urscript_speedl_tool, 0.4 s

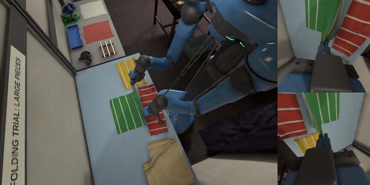R -78 830 445, -38 91 -14, -86 -41 -31, 6. L 6 847 203, -37 92 -12, 88 39 28, 2. Base. Camera 1826, -4 91 41, 100 4 0

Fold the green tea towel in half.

speedl(in_tool([-0.006, 0.070, 0.062, 0.18, -0.02, 0.03]), a=5) # right
rq_move(251) # right
speedl(in_tool([0.001, -0.070, 0.059, -0.21, -0.01, 0.01]), a=5) # left
rq_move(250) # left
set_base([0.000, 0.000, 0.000])
